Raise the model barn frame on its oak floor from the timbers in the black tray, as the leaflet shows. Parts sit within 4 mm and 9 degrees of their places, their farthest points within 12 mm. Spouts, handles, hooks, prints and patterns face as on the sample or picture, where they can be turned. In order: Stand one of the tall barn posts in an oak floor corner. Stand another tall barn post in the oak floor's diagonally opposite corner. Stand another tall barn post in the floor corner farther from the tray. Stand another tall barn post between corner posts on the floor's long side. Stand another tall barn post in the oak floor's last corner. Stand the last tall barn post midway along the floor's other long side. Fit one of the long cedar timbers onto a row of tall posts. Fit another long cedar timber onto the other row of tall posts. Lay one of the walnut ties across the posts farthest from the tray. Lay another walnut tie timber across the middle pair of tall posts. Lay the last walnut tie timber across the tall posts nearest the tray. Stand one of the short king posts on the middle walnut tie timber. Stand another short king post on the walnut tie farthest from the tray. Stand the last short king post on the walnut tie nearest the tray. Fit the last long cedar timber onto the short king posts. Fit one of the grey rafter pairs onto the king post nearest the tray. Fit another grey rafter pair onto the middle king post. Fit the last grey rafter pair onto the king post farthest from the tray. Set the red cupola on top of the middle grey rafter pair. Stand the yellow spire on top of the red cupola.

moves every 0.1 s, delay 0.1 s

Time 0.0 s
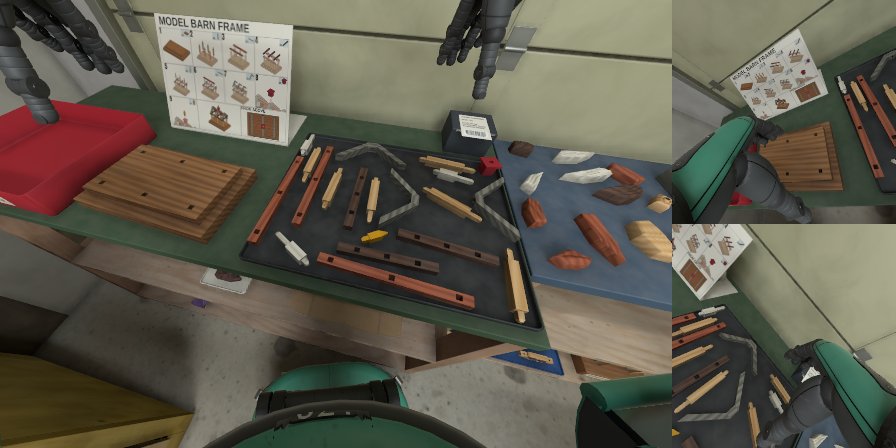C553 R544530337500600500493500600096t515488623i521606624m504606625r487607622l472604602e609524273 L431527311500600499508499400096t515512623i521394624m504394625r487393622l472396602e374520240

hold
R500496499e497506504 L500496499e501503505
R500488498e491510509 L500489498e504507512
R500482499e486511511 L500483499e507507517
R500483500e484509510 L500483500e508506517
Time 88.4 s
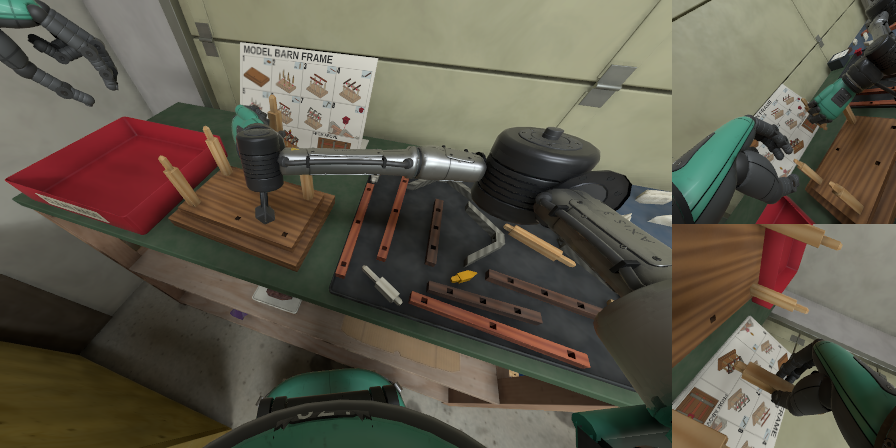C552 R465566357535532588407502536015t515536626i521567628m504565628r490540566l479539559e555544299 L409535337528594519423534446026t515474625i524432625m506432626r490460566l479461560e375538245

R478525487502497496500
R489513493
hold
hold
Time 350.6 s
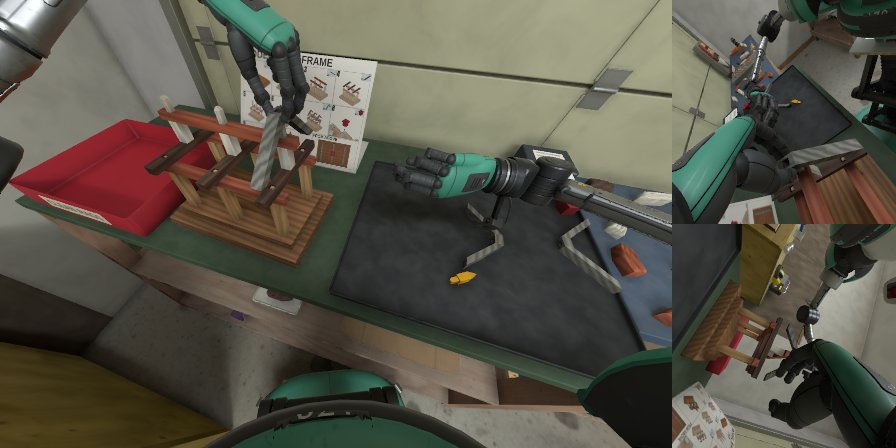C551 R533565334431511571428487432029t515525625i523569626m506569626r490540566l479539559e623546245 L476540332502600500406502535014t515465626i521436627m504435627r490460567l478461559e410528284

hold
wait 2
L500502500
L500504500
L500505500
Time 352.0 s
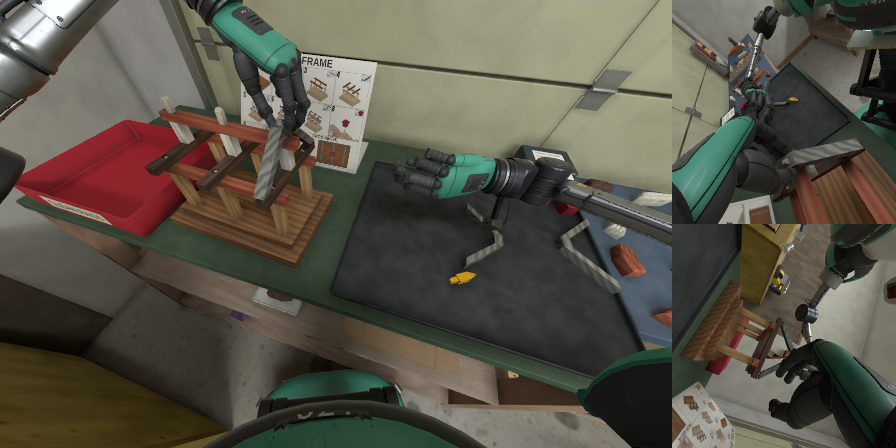C551 R533566334431511571428487432029t515525625i523569626m506569626r490540566l479539559e623546246 L476545332502600501407502536014t515465625i521436627m504435627r490460567l478461559e409530283

L500505500
L500505500
L500505501
L500500501
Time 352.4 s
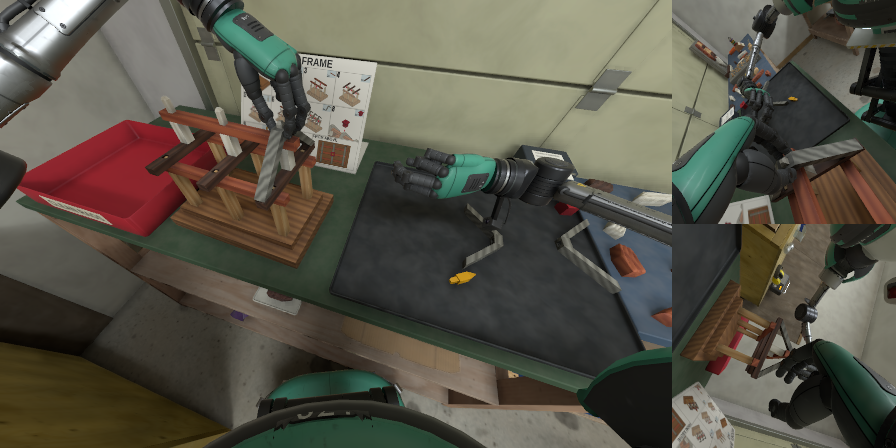C551 R533566334431511572428487432029t515525625i523569626m506569626r490540566l479539559e623546246 L476547332502600501407502535014t515465625i521436627m504435627r490460567l478461559e408531283

Lt498492498
Lt498488496
Lt498484495
Lt498482494
Lt498479493
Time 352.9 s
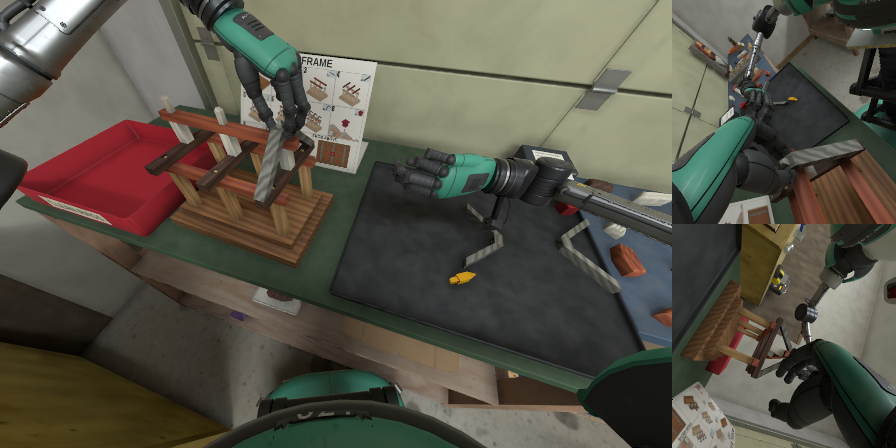C551 R533566334431511572428487432029t515525625i523569626m506569626r490540566l479539559e623546246 L476546332502600501407502536015t514466626i521436627m504436627r490460567l478461559e408531283

Lt499482495i500508498m500507498
Lt500493498i500503499m500503499
Lt500501500i500499500m500500499
Lt500502500m500499500
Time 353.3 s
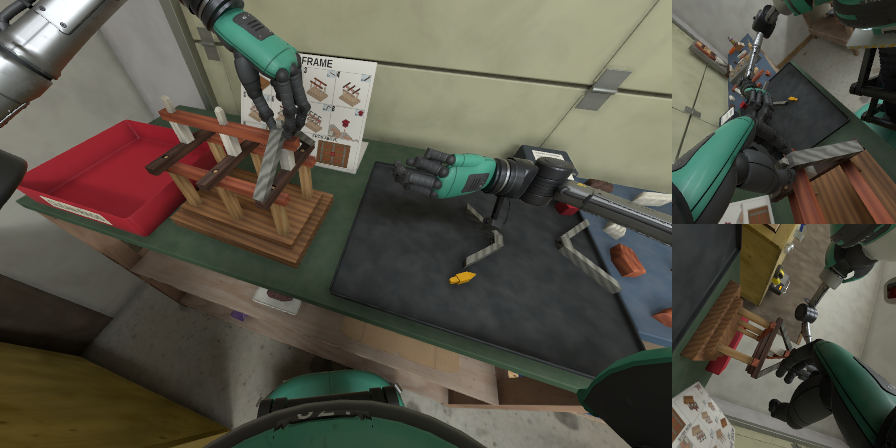C551 R533566334431511572428487432029t515525625i523569626m506569626r490540566l479539559e623546246 L476546332502600501406502535015t513466626i522436627m504435628r490460567l478461559e408531283

Lt500502500i499499500m500499500
Lt500503500i499498500m500498500
Lt500506499i499496499m500496499
Lt501510499i501492499m501492498
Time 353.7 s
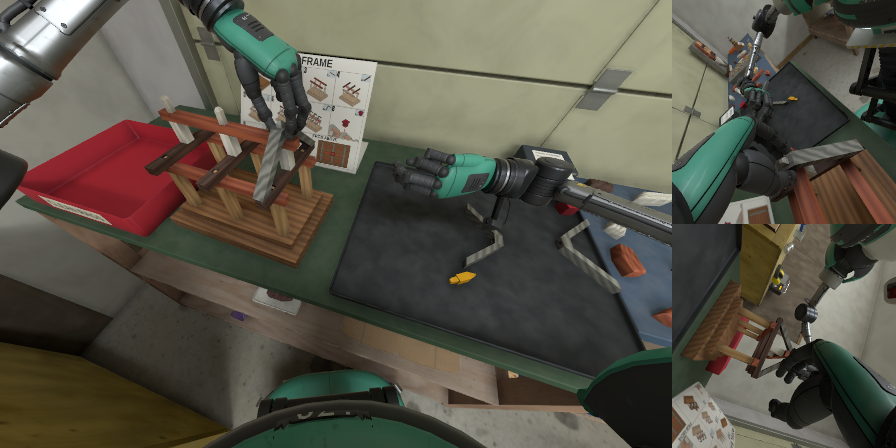C551 R533566334431511571428487432029t515525625i523569626m506569626r490540566l479539559e623546246 L476547332502600501407502535020t513468626i521434627m504433627r490460567l478461559e408531283

Lt501510499i502493499
Li503497499m502497499
Lt501503500m501501500
Lt501500500m501502500
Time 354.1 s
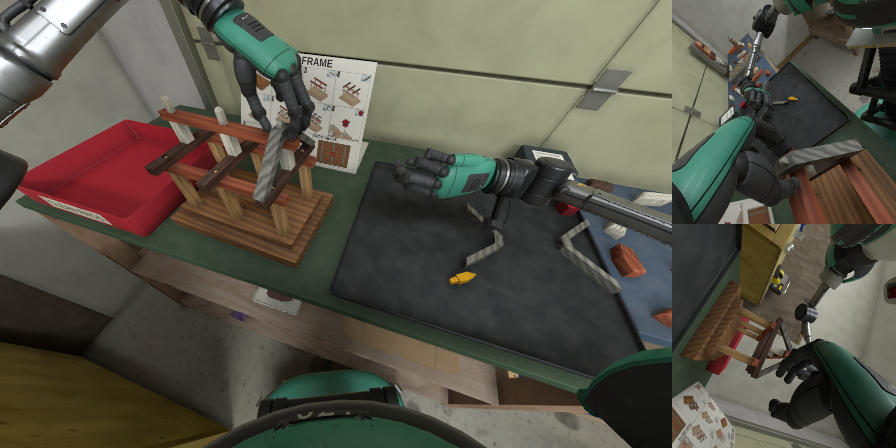C551 R533566334431511571428487432029t515525625i523569626m506569626r490540566l479539559e623546246 L476547332502600501407502535037t514479625i522427626m505426626r490460567l478461559e408531283

hold
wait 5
R501499499 L500499500
R510497497497500497500 L500494500
R522495493493501494500 L499486500500499499500
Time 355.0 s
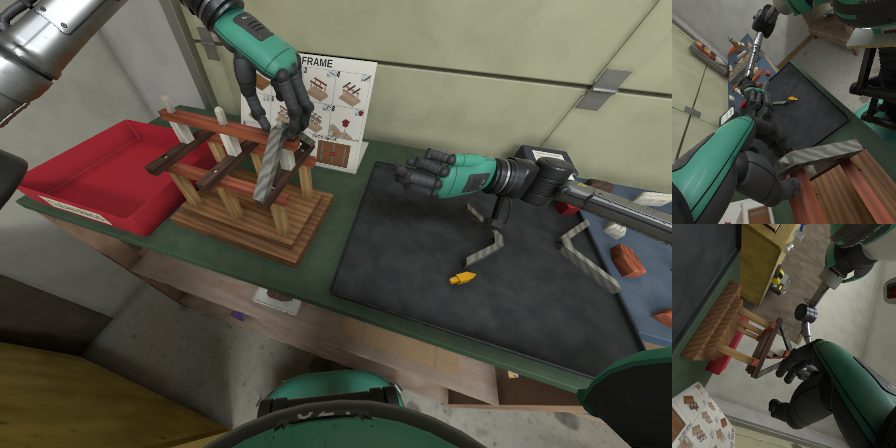C551 R533566333431511571428487432029t515525625i523569626m506569626r490540566l479539559e623546245 L476546332502600501407502535036t515479625i524428625m506427626r490460567l478461559e408531283

R537494489488502491500 L494477500500496498500
R547495485485502489500 L486472501500492497500
R552497484484502487500 L473475504500484494500
R552500484483502486500 L462481506501477491500
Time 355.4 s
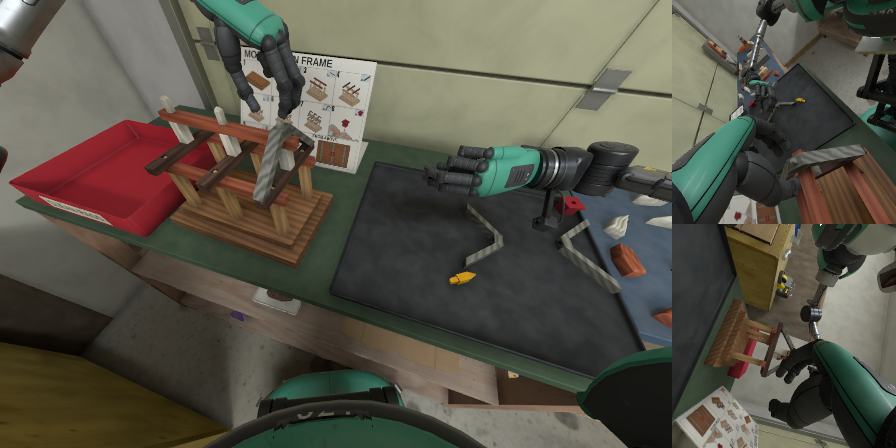C551 R549564329435532569424485436029t515525625i523569626m506569626r490540566l479539559e625529239 L472537333505600501404505528036t515479625i524427625m506427626r490460567l478461559e407528283

R551503484483502486500 L455487507501473490500e459506470
R551506484482502486500 L454490507500472489500e461506468
R552509485483502487500 L456492507500472489500e464507466
R552511486483502487500 L457496507501473490500e467510463
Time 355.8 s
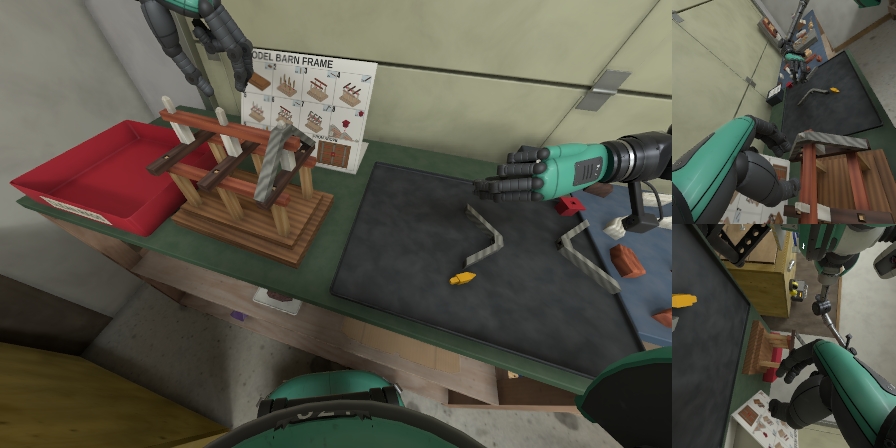C551 R571567322446559560420486442029t515525625i523569626m506569626r490540566l479539559e624512233 L456532336518598506402519490036t515479625i524427625m506427626r490460567l478461559e393530272

R552512486483502486500 L457501507501473490500e470508462
R551513486483502486500 L457506507500473490500
R550515485483502486500 L464513505500478492500
R550517486483503487500 L474516504501484494500
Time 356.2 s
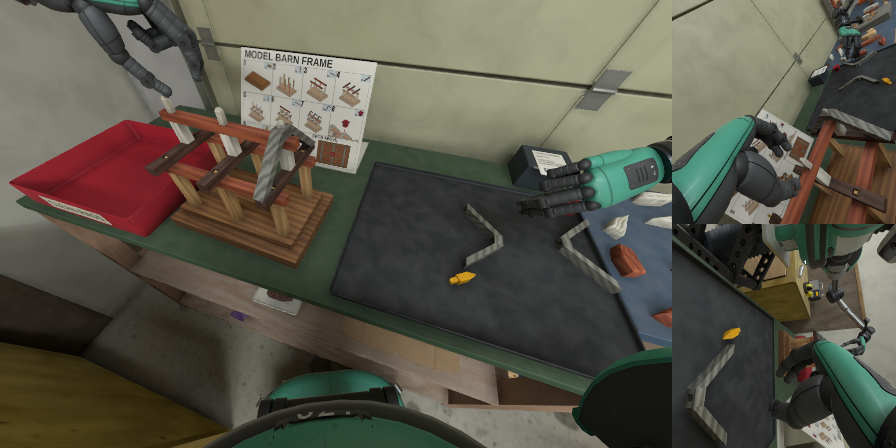C551 R592573315461580545416488448029t515525625i523569626m506569626r490540566l479539559e621504234 L438533340528595515417532455036t515479625i524427625m506427626r490460567l478461559e380534257

R550519486483503487500 L486512502501491497500
R550521486484502487500 L495505501
R549522487484502487500
R548524487484502487500
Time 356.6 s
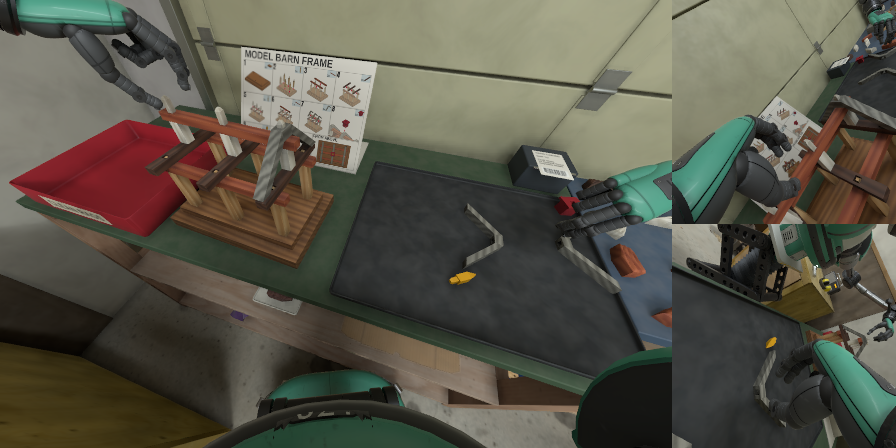C551 R612580309478594526412492453029t515525625i523569626m506569626r490540566l479539559e620504239 L433537341530593520423535447036t515479625i524427625m506428626r490460567l478461559e376536249

R547526487484502487500
R545528487485502487500 L500500500
R537525488488502490500
R527521491491501493500
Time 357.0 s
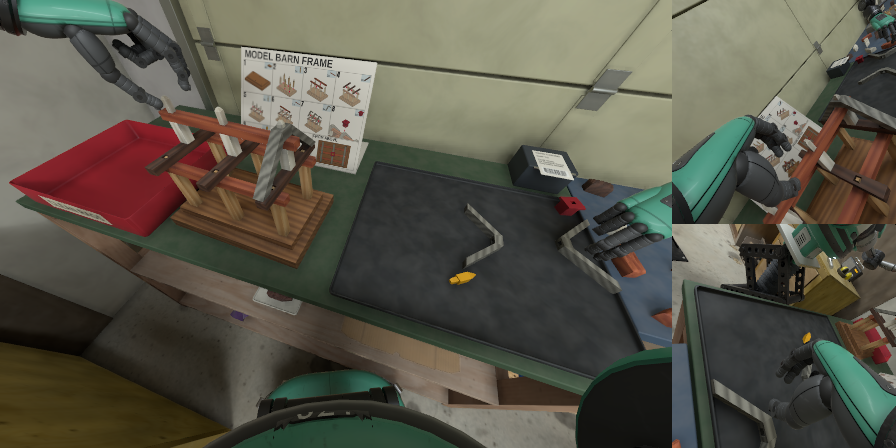C551 R631591303494600506410498456029t515525625i523569626m506569626r490540566l479539559e621510247 L433537341529594519423535447036t515479625i524427625m506428626r490460567l478461559e376536249

R515512495495501495500
hold
R501500500500500499500
hold
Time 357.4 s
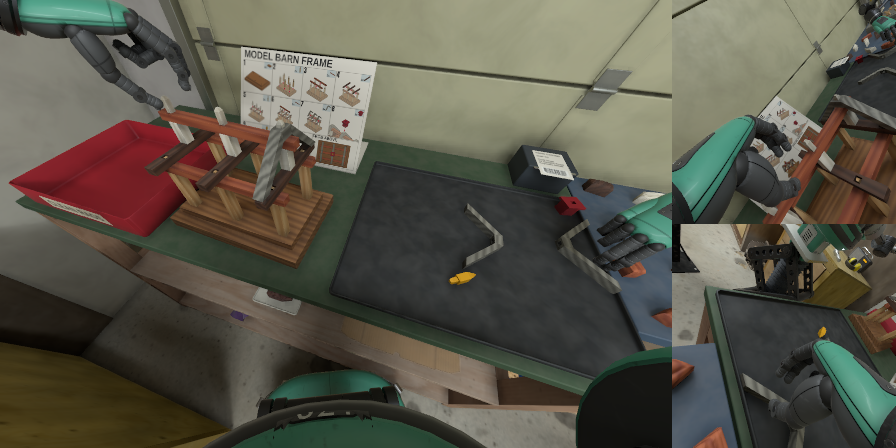C551 R637595301500600500409500457029t515525625i523569626m506569626r490540566l479539559e620514251 L433537341529594519423535447036t515479625i524427625m506428626r490460567l478461559e376536249

hold
hold
hold
R500505499
R500510499
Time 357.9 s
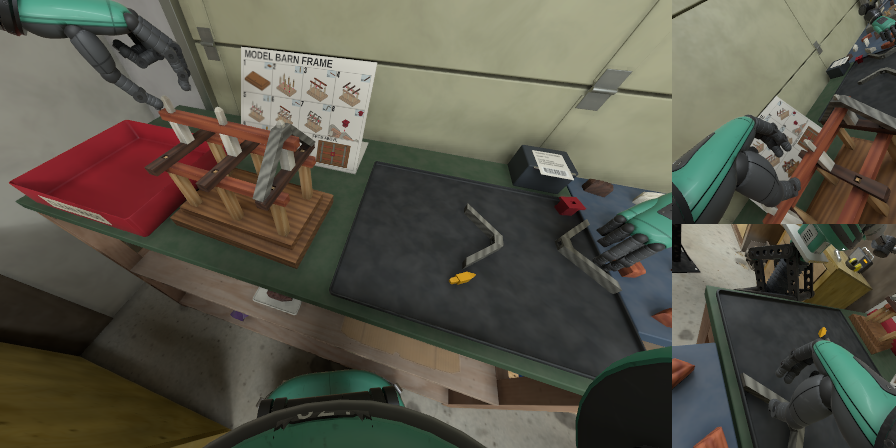C551 R637595301500600500410500457029t515525625i523569626m506569626r490540566l479539559e620514251 L433537341529594519423535447036t515479625i524427625m506428626r490460567l478461559e376536249

R500514499
R500516500
R500516500
R500513500
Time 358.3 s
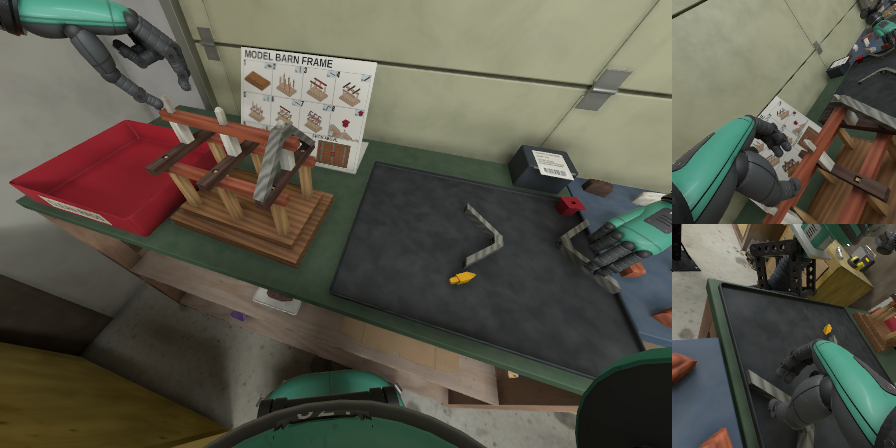C551 R637601301500600500410499457029t515525625i523569626m506569626r490540566l479539559e621517252 L433537341529594519423535447036t515479625i524427625m506428626r490460567l478461559e376536249

R500509500
R500507500
hold
hold
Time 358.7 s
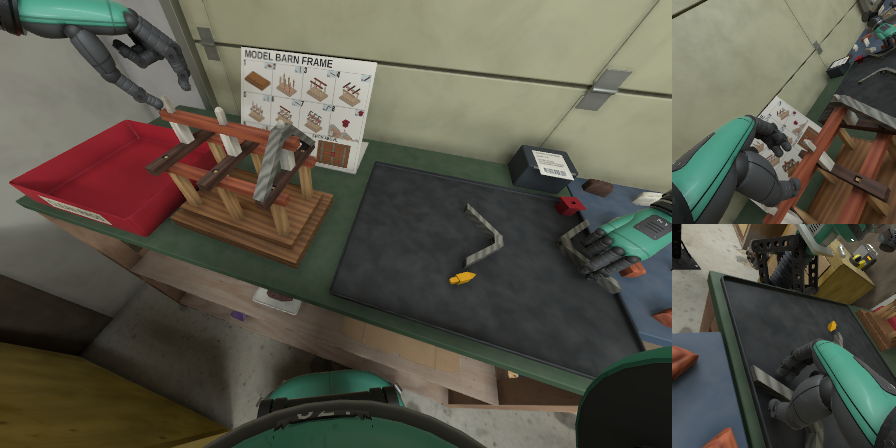C551 R637605301500600500410499457029t515525625i523569626m506569626r490540566l479539559e621519253 L433537341529594519423535447036t515479625i524427625m506428626r490460567l478461559e376536249

R500500500
hold
Rt501508500i498493500m498494500
Rt501512500i498495500
Rt501512500i499494500m498493500
Rt501508500i500494500m500493499
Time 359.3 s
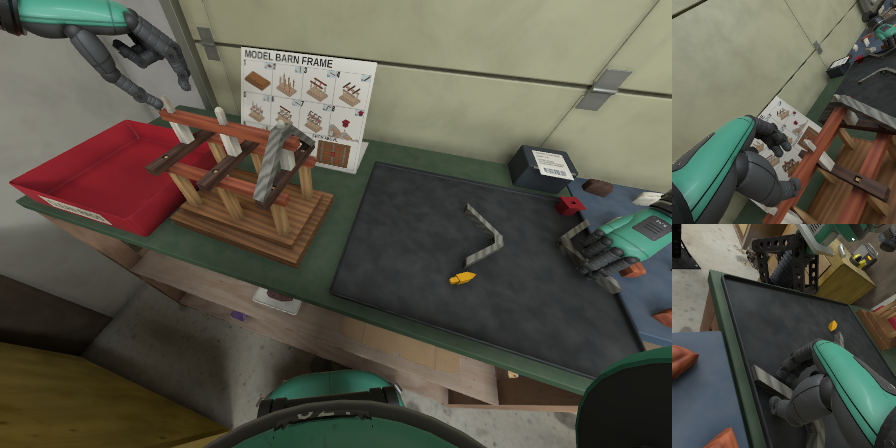C551 R637605301500600500410499457019t516531625i522565626m504564626r490540566l479539559e621519253 L433537341529594519423535447036t515479625i524427625m506428626r490460567l478461559e376536249

hold
Rt500506499i499494500m500492499
Rt500510497i499494499m500492498
Rt500514496m500491498
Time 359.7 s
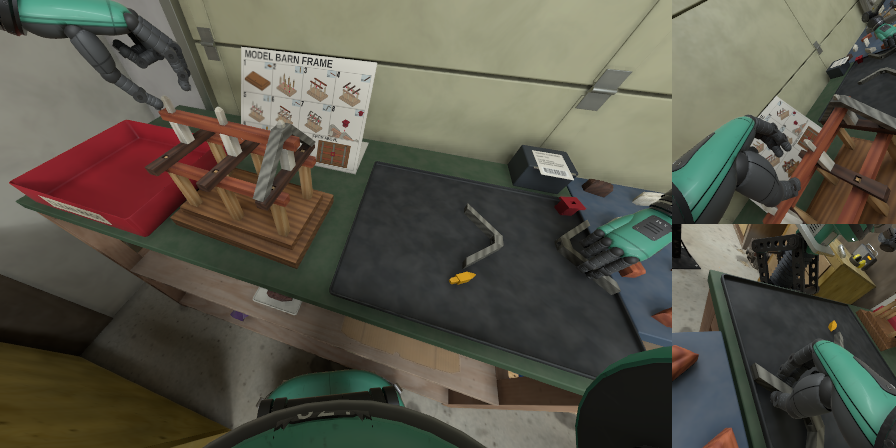C551 R637605301500600500410499457010t516535625i522561626m504560626r490540566l479539559e621519253 L433537341529594519423535447036t515479625i524427625m506428626r490460567l478461559e376536249

Rt500517495i499493499m501490496
Rt500519494m501489495
Rt500520493
hold
R500500500
R500499500 Lt500501500i500499500m500499500
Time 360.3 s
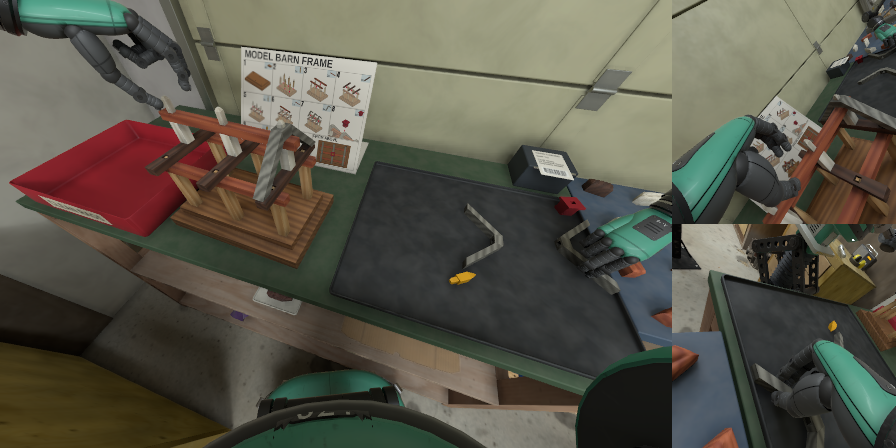C551 R637605301499600500410499457008t515536625i521560627m504559627r490540566l479539559e621519253 L433537341529594519423535447036t515479625i524427625m506428626r490460567l478461559e376536249

R500493500
R500486500e499491496
R499477500e498485494
R496471500501500500500
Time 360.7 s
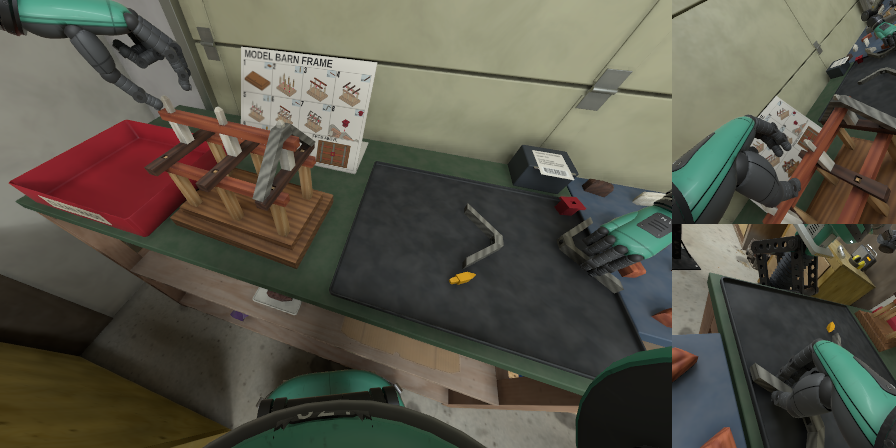C551 R637603301500600500410499457008t515536625i521560627m504559627r490540566l479539559e620517252 L433537341529594519423535447038t515479625i524427625m506427626r490460567l478461559e376536249

R484469503503497502500
R469469505505493505500
R458469507506491507500
R452469507507490508500
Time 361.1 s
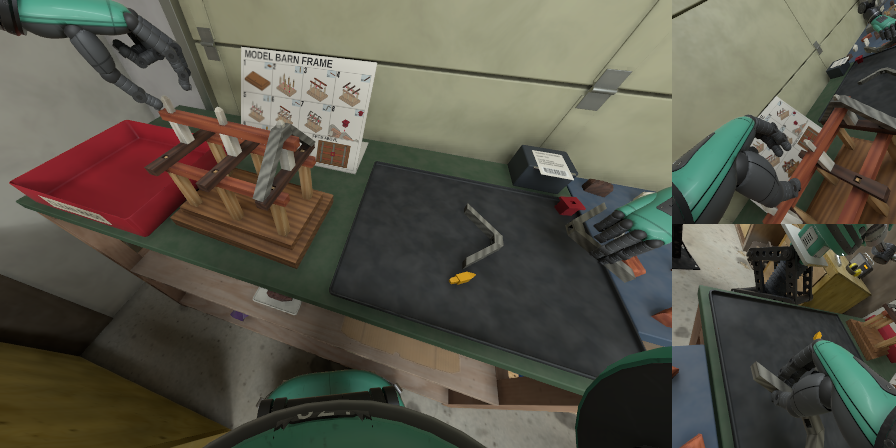C551 R630591302497600504412499453008t516537625i521560628m504559627r490540566l479539559e620509248 L433537341529594519423535447038t515480625i524427625m506427626r490460567l478461559e376536249

R450469507508489509500
R450469507508489509500 L502499499
R451469508508489509500 L511496496503502499500
R451470509508489509500 L522493492507504498500
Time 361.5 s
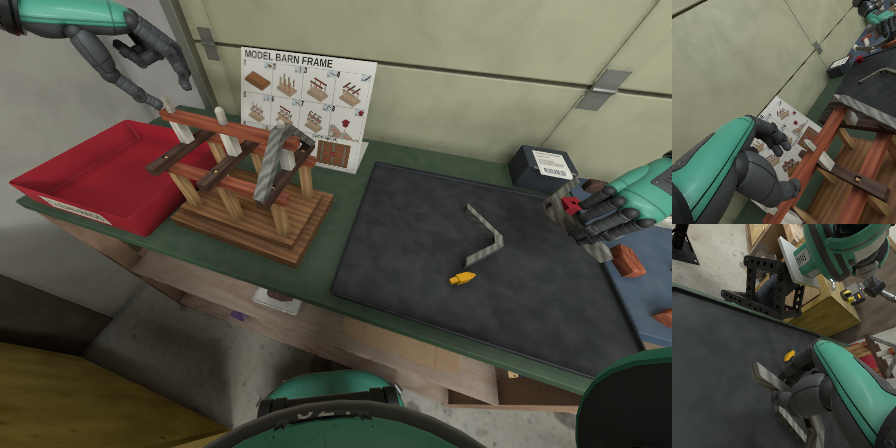C551 R610578305485598513420496440008t516537625i521560628m504559627r490540566l479539559e619502243 L434537341529594519423535447038t515480625i524427625m506427626r490460567l478461559e376536249

R451471508508489509500e497493497 L534491488511506497500
R450472508508489509500 L544489484514507496500
R449473508508489509500 L549490482516509495500
R449474509509489510500 L550491482517509495500e500504498
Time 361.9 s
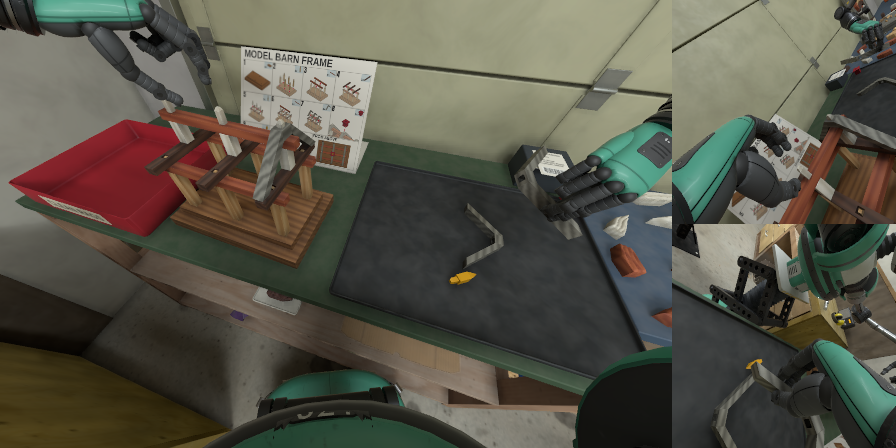C551 R589566309471594520431494428008t516537625i521560628m504559627r490540566l479539559e617499241 L446533337535589530421545458038t515480625i524427625m506427626r490460567l478461559e376537247

R448476509509489510500 L550493483517509495500e501504501
R448478509509488510500 L550495483516509495500
R447481509509488510500 L550498483516509495500
R446481511509488510500 L550498483516509495500
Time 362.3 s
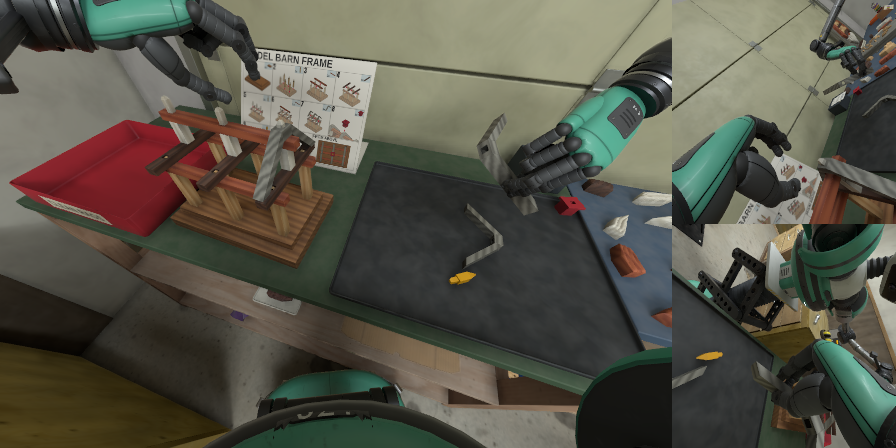C551 R568556313456586525444496417008t516537625i521560628m504559627r490540566l479539559e616499245 L467530330545578544420557480038t515480625i524427625m506427626r490460567l478461559e376539248

R445484510509488510500 L550499483517509496500
R444488510509488510500 L550502483517509496500e512512518
R444495511510488511500 L549507484516509495500e514515518
R446501511510489510500 L547512484515509495500e515518518
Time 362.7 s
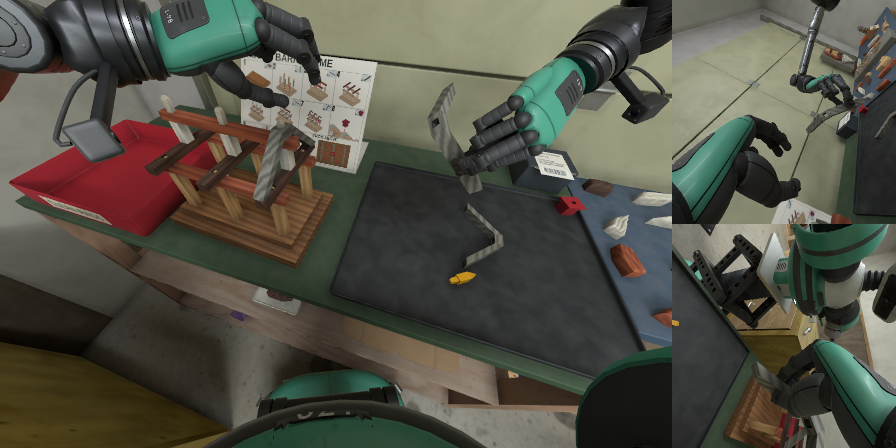C551 R544549317441577526460500408008t516537625i521560628m504559627r490540566l479539559e611495254 L488529323555563554423564504038t515480625i524427625m506427626r490460567l478461559e380544254

R455506509508491509500 L538515487512507496500
R468509507506493507500 L526514491509505497500
R483506505 L513508495
L505503498
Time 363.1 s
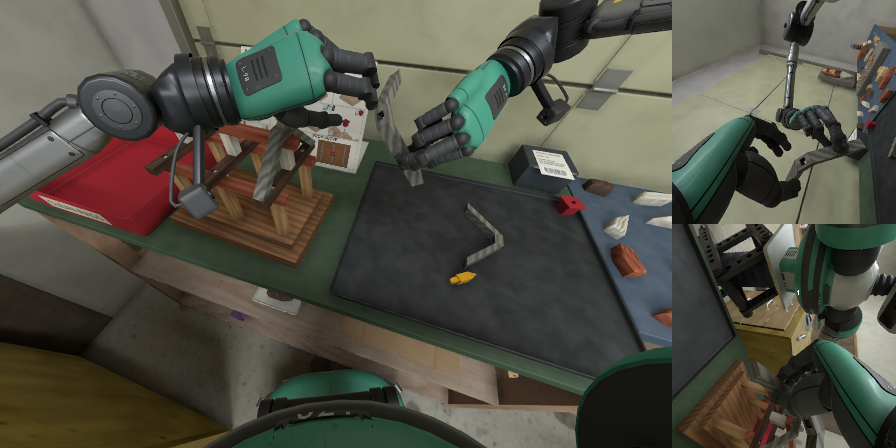C551 R525551320429566524473506404008t516537625i521560628m504559627r490540566l479539559e605494264 L504534318564550559428566523038t515480625i524427625m506427626r490460567l478461559e385551260

hold
hold
hold
R500500500
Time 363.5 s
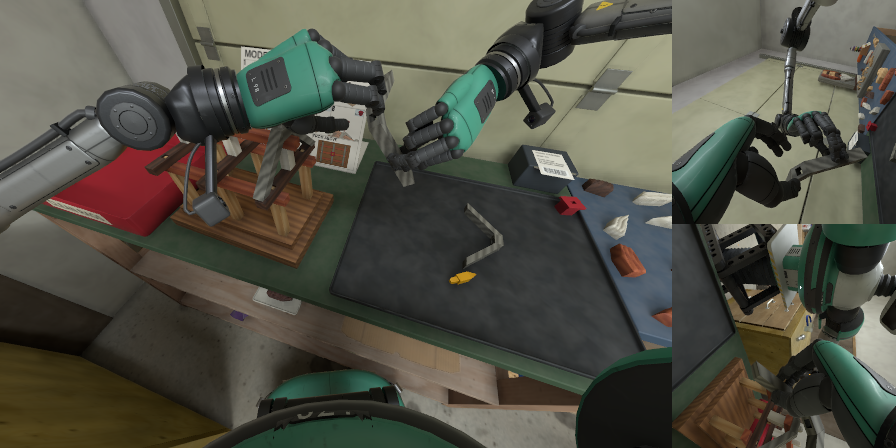C551 R524551320428565524474507404008t516537625i521560628m504559627r490540566l479539559e604495265 L505534318565548559429566525038t515480625i524427625m506427626r490460567l478461559e386552260

L501501502500501501500
L502502505500503501500
L505504508500505502500
L507506512499506502500
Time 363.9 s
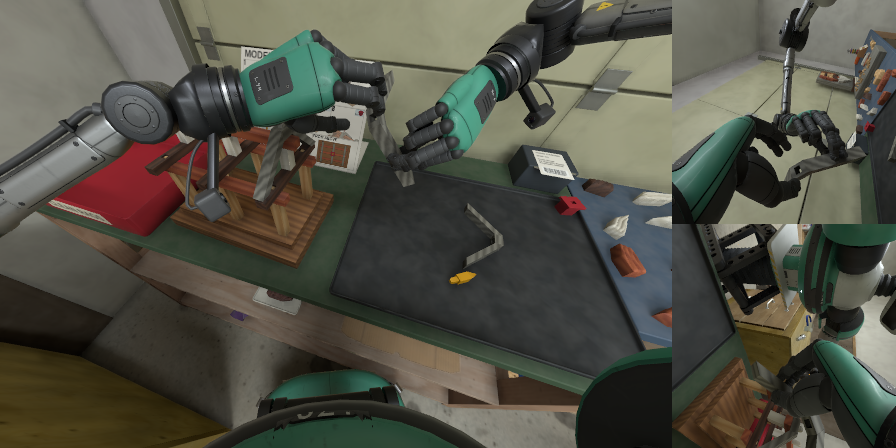C551 R524551320428565525473507404008t516537625i521560628m504559627r490540566l479539559e604495265 L506535319566549557429565526038t515480625i524427625m506427626r490460567l478461559e387553261

L509507512499505502500
L509507511
L509507508
L507506506
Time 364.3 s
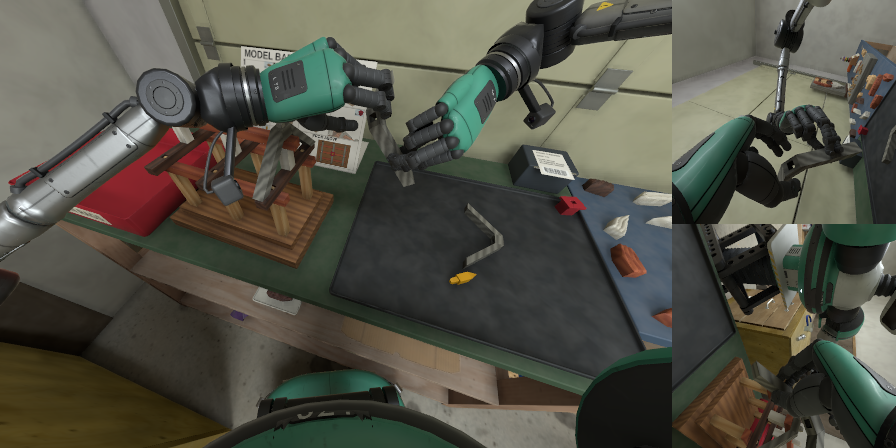C551 R524551320428565525473507404008t516537625i521560628m504559627r490540566l479539559e604495265 L510538323568551553429564530038t515480625i524427625m506427626r490460567l478461559e393557266

L505503503
L502501502
hold
hold
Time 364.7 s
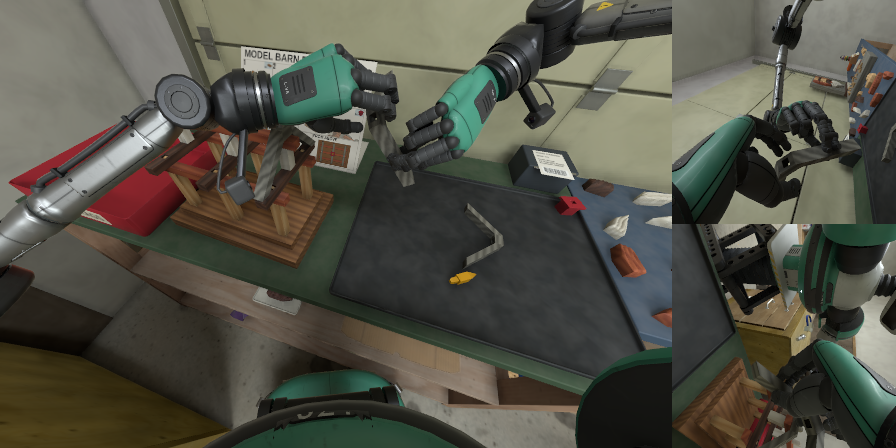C551 R524551320428565525473507404008t516537625i521560628m504559627r490540566l479539559e604495265 L511539325568551553429564530038t515480625i524427625m506427626r490460567l478461559e395558267

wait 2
Lt501492500i497506501m498507500
Lt501487501i498505501m497506501
Lt501487501i499505501m498506501
Lt501487500i500506501m499507500
Lt501492499i500507500m500508499
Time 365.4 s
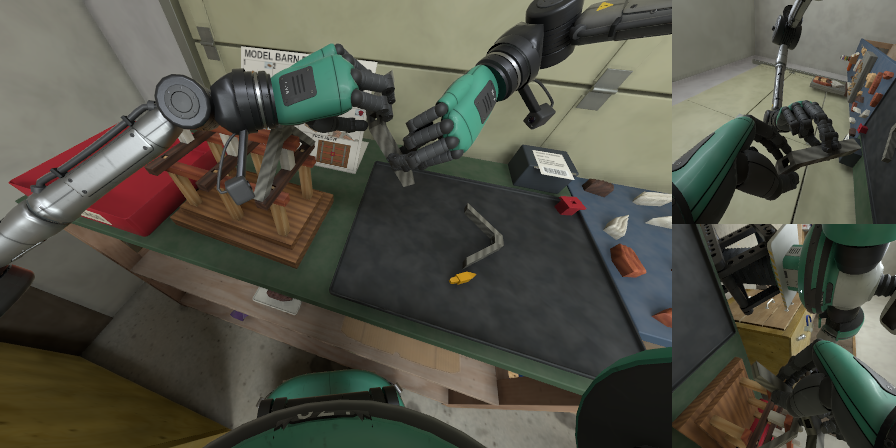C551 R524551320428565525473507404008t516537625i521560628m504559627r490540566l479539559e604495265 L511539325568551553429564530022t516469626i522431626m504432626r490460567l478461559e395558267

Lt501492498i499508499m500509498
Lt500489497i499511497m501509497
Lt500487496i499511497
Lt499483495
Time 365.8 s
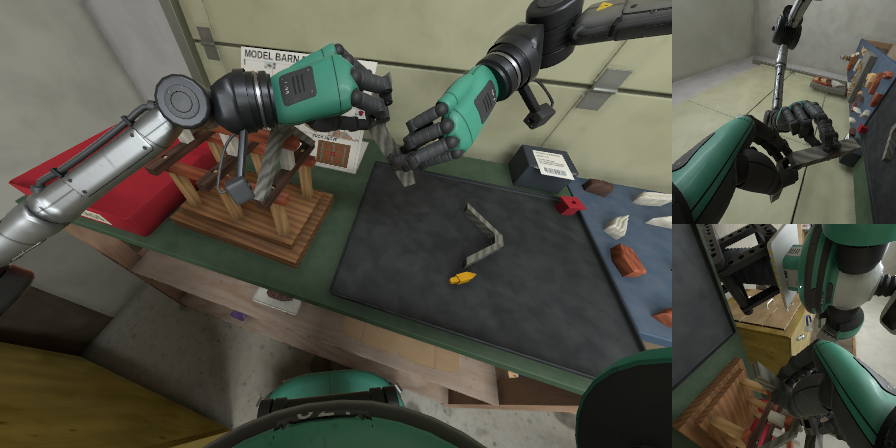C551 R524551320428565524473507404008t516537625i521560628m504559627r490540566l479539559e604495265 L511539325568551553429564530015t516467626i521436627m504437627r490460567l478461559e395558267

Lt499481494m500507498
Lt499478493
hold
Rt498502499i500494499m500498499
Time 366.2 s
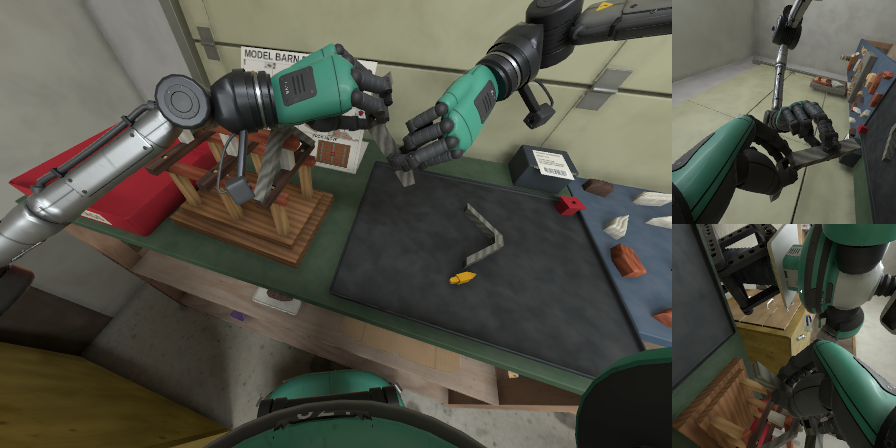C551 R524551320428565525473507404008t516537625i521560628m504559627r490540566l479539559e604495265 L511539325568551553429564530015t515466626i521436627m504436627r490460567l478461559e395558267

Rt499501500i500498500m500499500
Rt500499500i500501500m500501500
hold
Rt500500499i499504500m500502500
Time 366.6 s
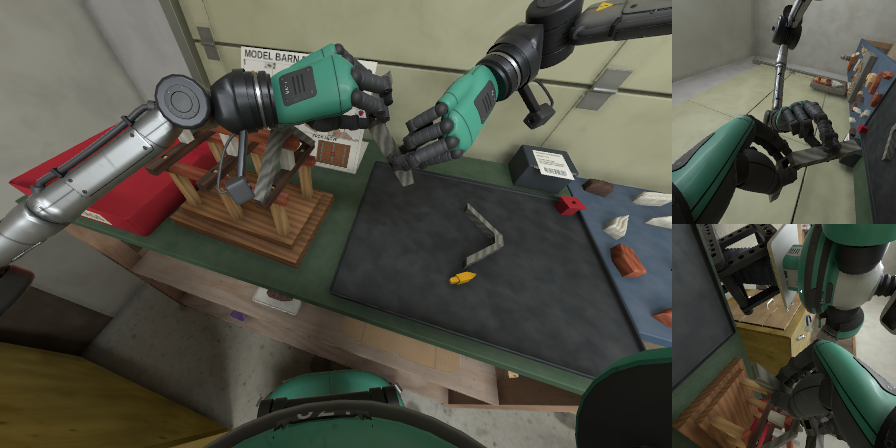C551 R524551320428565524473507404011t516534626i521561628m504559627r490540566l479539559e604495265 L511539325568551553429564530015t515466626i521436627m504436627r490460567l478461559e395558267

Rt500499500m500503500
Rt500495499i499506499m500506499
Rt500491499i501507498m501509498
R501499499t499491499i503506498m502508499
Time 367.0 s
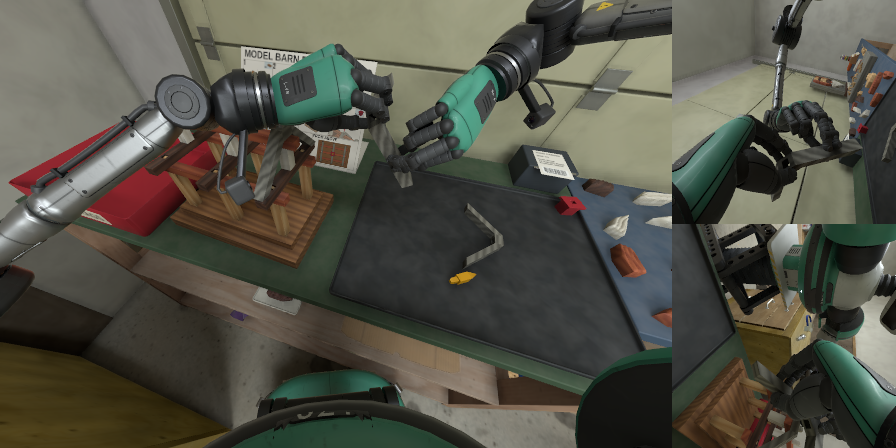C551 R524551320428565525473507404016t516533625i520565628m504563627r490540566l479539559e604495265 L511539325568551553429564530015t515466626i521436627m504436627r490460567l478461559e395558267

R506495498i503503499m502503500
R511489496i503500499m501500500
R518483493
R522480491
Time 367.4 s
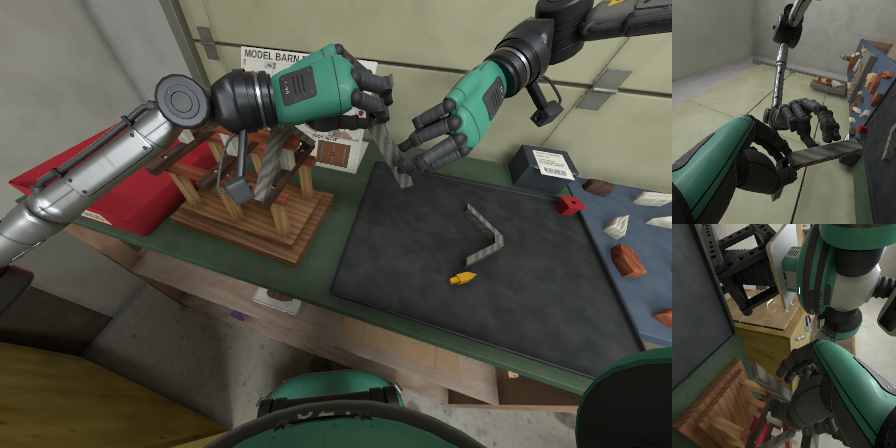C551 R526549320428565525473507404030t515525624i523570626m506570626r490540566l479539559e606495263 L511539325568551553429564530015t515466626i521436627m504436627r490460567l478461559e395558267

R521482492m501500500
R515486495t500501500
R507493498
R502497499
